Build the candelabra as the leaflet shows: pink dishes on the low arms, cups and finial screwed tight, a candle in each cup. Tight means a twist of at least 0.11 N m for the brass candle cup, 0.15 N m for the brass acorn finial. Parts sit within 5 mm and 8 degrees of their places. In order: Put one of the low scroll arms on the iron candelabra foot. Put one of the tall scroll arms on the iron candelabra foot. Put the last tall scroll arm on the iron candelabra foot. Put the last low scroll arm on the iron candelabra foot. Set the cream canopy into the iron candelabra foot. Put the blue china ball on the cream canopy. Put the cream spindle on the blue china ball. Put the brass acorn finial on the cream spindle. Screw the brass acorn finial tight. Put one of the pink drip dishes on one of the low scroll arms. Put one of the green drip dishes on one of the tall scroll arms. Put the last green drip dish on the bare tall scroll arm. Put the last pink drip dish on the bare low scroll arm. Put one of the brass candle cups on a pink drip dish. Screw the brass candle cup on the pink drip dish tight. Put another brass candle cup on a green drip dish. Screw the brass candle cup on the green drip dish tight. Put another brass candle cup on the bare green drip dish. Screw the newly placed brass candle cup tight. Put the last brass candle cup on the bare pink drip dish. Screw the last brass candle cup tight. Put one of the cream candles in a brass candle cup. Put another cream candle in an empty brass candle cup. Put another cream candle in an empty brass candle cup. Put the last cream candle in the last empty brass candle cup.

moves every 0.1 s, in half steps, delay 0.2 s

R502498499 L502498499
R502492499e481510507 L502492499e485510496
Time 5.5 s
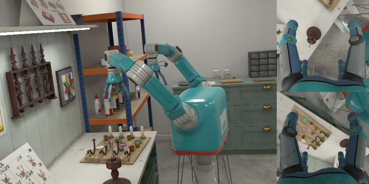C512 R515587720500600500460500408126t500427623i572500623m500572623r428500623e555549779 L462588658500600500540500591126t500573623i573500623m500427623r427500623e495551596

R502478499e456522514 L502476499e461518492
R500462500e444520513 L500462500e450516493
R500450500e447512505 L500450500e451508499
R502446499501500502500e454504497 L504444498e456504506
R502450499e463498493 L504450498e462502509
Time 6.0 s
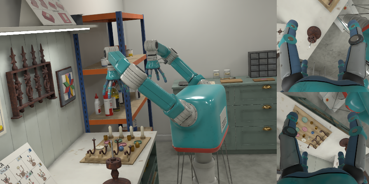C512 R515581720501600500460500408126t500427623i572500623m500572623r428500623e547552781 L462582658500600500541500591126t500573623i573500623m500427623r427500623e489553595

R502460499e469496495 L502460499e465502510
R500472500e475494499 L501472502e477492502
L501488502
hold
hold
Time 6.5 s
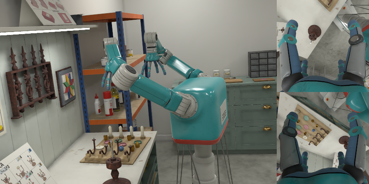C512 R515571720500600500460500408126t500427623i572500623m500572623r428500623e537551780 L462572658500600500541500591126t500573623i573500623m500427623r427500623e479552597

hold
hold
B498500499
B491500496
B479500491
R510496497500500500500 L509494496 B466500485
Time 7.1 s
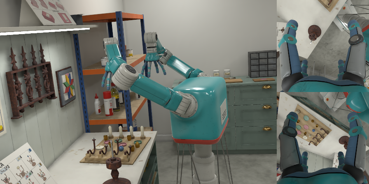C512 R515571720500600500460500408126t500427623i572500623m500572623r428500623e538551780 L462572658500600500541500591126t500573623i573500623m500427623r427500623e479553597

B454500481
B446500476
B441500472
L501498502 B439500470
B440499469
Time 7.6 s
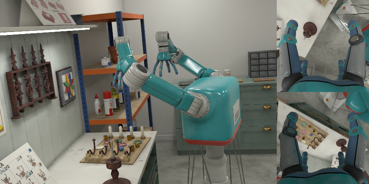C512 R538571713500600500456500410126t500427623i572500623m500572623r428500623e567551770 L482572654500600500545500589126t500573623i573500623m500427623r427500623e498553590

B444499470
B452499469
B464498471
B477498474
B489498478
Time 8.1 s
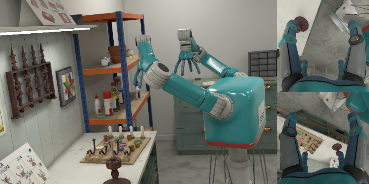C512 R567571701500600500450500413126t500427623i572500623m500572623r428500623e596551759 L507571646500600500551500586126t500573623i573500623m500427623r427500623e518553583

B495499491
L499498498 B495499509
B491498526
R507494492 B488499539
L505496496 B485500546
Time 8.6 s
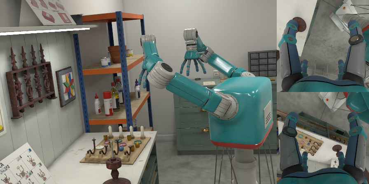C512 R571571700501600500450500414126t500427623i572500623m500572623r428500623e600551756 L511572645501600500551500586126t500573623i573500623m500427623r427500623e523553579

B482501557
R497500499 L499500498500498500500 B480502567
B479504573
L502496499 B477506580
B476507589
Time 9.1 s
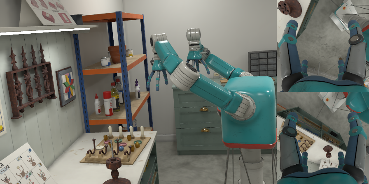C512 R573571687500600500465500406126t500427623i572500623m500572623r428500623e593551749 L523572623500600500536500593126t500573623i573500623m500427623r427500623e544553562

L502498499 B476508597
B476509602
R499498498 B477511600
B479513594
L498498501 B482515587
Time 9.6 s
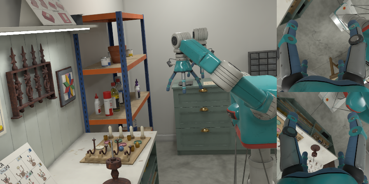C512 R579571670500600500488500401126t500427623i572500623m500572623r428500623e584551735 L547572596500600500512500599126t500573623i573500623m500427623r427500623e581553542

B484516580
B487517569
R501498502 B492519557
L498498501 B497520543
B502521526
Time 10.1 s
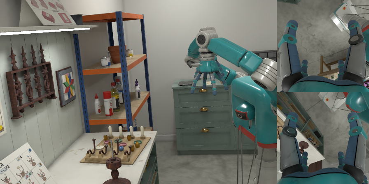C512 R586571657500600500509500400126t500427623i572500623m500572623r428500623e577551721 L569572577500600500492500600126t500573623i573500623m500427623r427500623e614553532

L496498502 B510522515
R501498502 B522523507
L495500498 B534522495
R489500501 B543521495
B551521500
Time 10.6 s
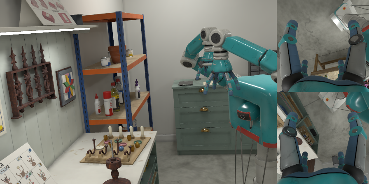C512 R583571648500600500521501402126t500427623i572500623m500572623r428500623e562551709 L576571566499600500479500598126t500573623i573500623m500427623r427500623e623553526

L500498500500502500500 B559520503
B565520504
B568520506
B570520508
B571519508
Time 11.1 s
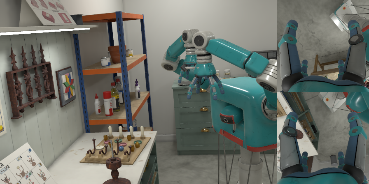C512 R554571636500600500529500404126t500427623i572500623m500572623r428500623e528551694 L554572554500600500472500596126t500573623i573500623m500427623r427500623e605553517

B569519506
B565519504
B559519501
B551519497
B542519493
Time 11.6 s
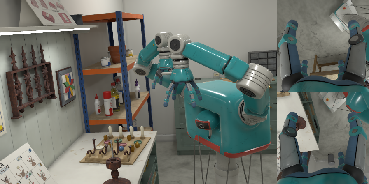C512 R524571619500600501538500408126t500427623i572500623m500572623r428500623e497551677 L532572538500600500463500593126t500573623i573500623m500427623r427500623e589553508

B532520489
B521520485
hold
hold
hold
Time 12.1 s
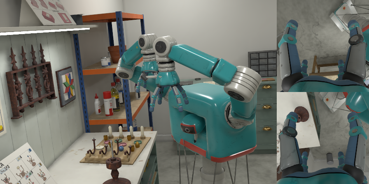C512 R507571608500600501543500410126t500427623i572500623m500572623r428500623e477551665 L519572527500600500458500591126t500573623i573500623m500427623r427500623e578553500

hold
hold
hold
hold
hold
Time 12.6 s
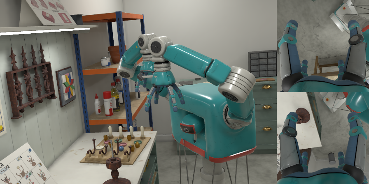C512 R507571610500600501540500408126t500427623i572500623m500572623r428500623e479551668 L516572529500600500461500592126t500573623i573500623m500427623r427500623e573553500

hold
hold
R492508511500504500500t500505500i495500500m500495500r505500500e496498520 B500500500
R482520518498508501500t500512500i488500500m500488500r512500500e491496542
R474534528498512501500e489494561
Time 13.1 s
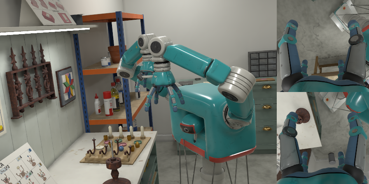C512 R507571611500600500539500408126t500428623i572500623m500572623r428500623e479551670 L516572529500600500461500592126t500573623i573500623m500427623r427500623e573553500

R462544536498516501500t500510499i490500499m500490499r510500499e490494576
R449552542497522499500t500507499i490500499m500490499r510500499e488506581
R446556546496524500500t500506500i489500500m500489500r511500500e482522578
R447560547496528500500t500505500i488500500m500488500r512500500
R447560547496530500500t500505500i487500500m500487500r513500500
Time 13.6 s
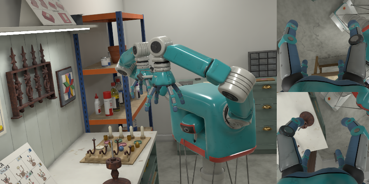C512 R496583619500600498525498403099t500443623i556500623m500556623r444500623e475552689 L516572529500600500461500592126t500573623i573500623m500427623r427500623e573553500

R447560547496530500500t500507500i488500500m500488500r512500500
R447560547496530502500t500508500i488500500m500488500r512500500
R449560551496532500500t500509500i488500500m500488500r512500500
R452558552494534501500t500509500i488500500m500488500r512500500
R454560553494534501500t500511500i488500500m500488500r512500500
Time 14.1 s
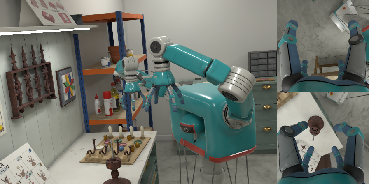C512 R483599631499600495500495400076t500451623i540500623m500540623r460500623e472561704 L516572529500600500461500592126t500573623i573500623m500427623r427500623e573553500

R460562555495534498500t500512500i495500500m500495500r505500500
R465562557495534498500t500512500i495500500m500495500r505500500
R469562561495534498500t500512500i497500500m500497500r503500500
R473562564495534498500t500506498i488500496m500488496r512500496
R478562566493534499500t500502500i498500500m500498500r502500500
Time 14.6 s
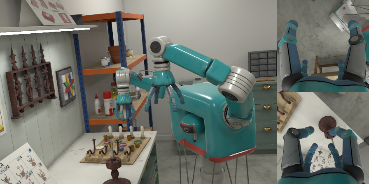C512 R470616645497599490468490406047t500467623i528500623m500528623r472500623e475571724 L516572529500600500461500592126t500573623i573500623m500427623r427500623e573553500

R485562567492534497500t500506498i491500497m500491497r509500497
R491560569494532496500t500515495i483500492m500483492r517500492
R496560571494532496500t500501500i499500500m500499500r501500500
R499560572494530496500t500496502i508500503m500508503r492500503
R501560572494528496500
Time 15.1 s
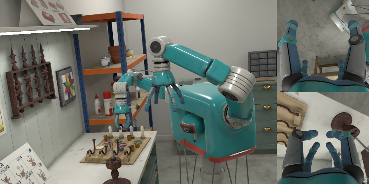C512 R464634663496599485440485421024t500479621i517500620m500517620r483500620e486577742 L516572529500600500461500592126t500573623i573500623m500427623r427500623e573553500

R501560572496528495500t500497502
R502562568496528495500
R502566559496524497500
R501566544496520497500
R502562528496516497500
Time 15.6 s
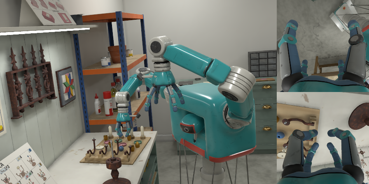C512 R464654684495598481419485444035t500475623i524500623m500524623r476500623e503578755 L516572529500600500461500592126t500573623i573500623m500427623r427500623e573553500

R500548513497512499500
R500534504
R502516499500502500500
R502502499500502500500
hold
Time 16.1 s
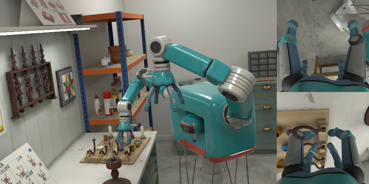C512 R464667690494598479413485453035t500475623i524500623m500524623r476500623e502580755 L516572529500600500461500592126t500573623i573500623m500427623r427500623e573553500

hold
hold
hold
R501496502
R501494502
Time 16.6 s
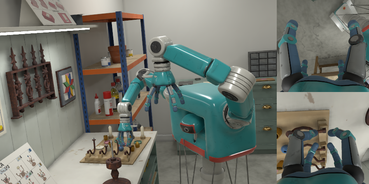C512 R464668689494598479413485454035t500475623i524500623m500524623r476500623e502580755 L516572529500600500461500592126t500573623i573500623m500427623r427500623e573553500

hold
hold
R502498499
R502502499
R501522497
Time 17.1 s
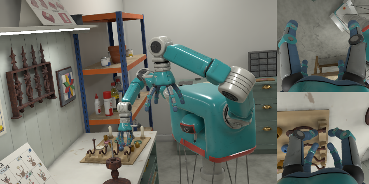C512 R464667690494598479413485454035t500475623i524500623m500524623r476500623e502580755 L516572529500600500461500592126t500573623i573500623m500427623r427500623e573553500

R498542496t500505500i496500500m500496500r504500500
R498550496t500512500i488500500m500488500r512500500
R500548500t500505498i494500498m500494498r506500498
R502528499498500501500t500503500i498500500m500498500r502500500
Rt500502500i497500500m500497500r503500500
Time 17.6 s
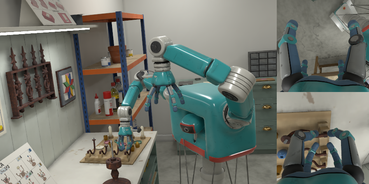C512 R464675689494598479413485454028t500480624i521500623m500521623r479500623e498584754 L516572529500600500461500592126t500573623i573500623m500427623r427500623e573553500

R501498502500500500500t500507498i491500497m500491497r509500497
R501496502t500502500i498500500m500498500r502500500
Rt500502499i497500499m500497499r503500499
Rt500507497i490500495m500490495r510500495
R500494500t500514492i481500489m500481489r519500489
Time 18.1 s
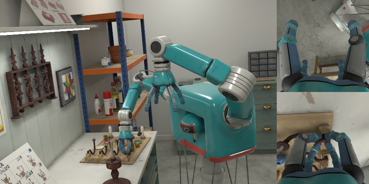C512 R464679689494597478413485454016t500486623i515500622m500515622r485500622e497586754 L516572529500600500461500592126t500573623i573500623m500427623r427500623e573553500

R500478500t500514492i480500488m500480488r520500488
R502458499500498500500
R504436498501492502500
R503418496504482503500
R498398487508460507500
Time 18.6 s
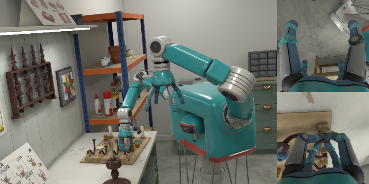C512 R464673689494597478413484453011t500488622i513500621m500513621r488500621e500582755 L516572529500600500461500592126t500573623i573500623m500427623r427500623e573553500

R496384473511438510500
R492384455514424511500
R491392440513420509500e453492467
R489408430513418509500
R487420422513418509500
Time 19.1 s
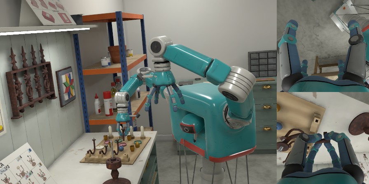C512 R463648683495599484442484420011t500488622i513500621m500513621r488500621e500578753 L516572529500600500461500592126t500573623i573500623m500427623r427500623e573553500

R488434415512418507500
R486444411512416506500
R485452409511416504500
R485456408510418502500e437494401
R485458408512418501500e447488394
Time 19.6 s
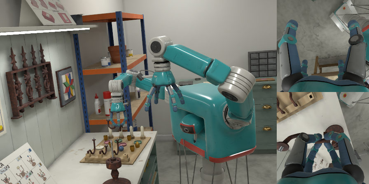C512 R459628661498600493517493402011t500488622i513500621m500513621r488500621e481577736 L516572529500600500461500592126t500573623i573500623m500427623r427500623e573553500

R486458407511416499500
R487464404508416498500
R485472403508416498500
R485488399509416496500
R484508397508416494500
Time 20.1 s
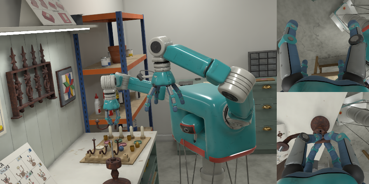C512 R455617633501600503586500449011t500488622i513500621m500513621r488500621e465575699 L516572529500600500461500592126t500573623i573500623m500427623r427500623e573553500

R486546407505418493500e496526395
R489578426505418491500e500540416
R493600452505424491500e498554441
R497608475505434491500e498560468
R498588492504452494500
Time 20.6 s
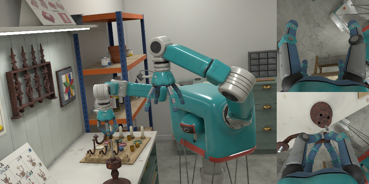C512 R451628609504599512597494524011t500488622i513500621m500513621r488500621e464584673 L516572529500600500461500592126t500573623i573500623m500427623r427500623e573553500

R499558498501472497500
R503526501499488498500
R503506501
R503498501498500501500
hold
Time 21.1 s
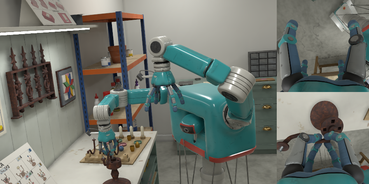C512 R451646607504599516585488552011t500488622i513500621m500513621r488500621e464592670 L516572529500600500461500592126t500573623i573500623m500427623r427500623e573553500

hold
hold
hold
hold
hold
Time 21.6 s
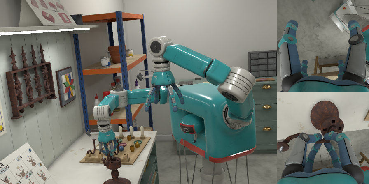C512 R451646607504599515585489552011t500488622i513500621m500513621r488500621e464592671 L516572529500600500461500592126t500573623i573500623m500427623r427500623e573553500

hold
R504498503
R504502503
R502506504501498502500
R502508504
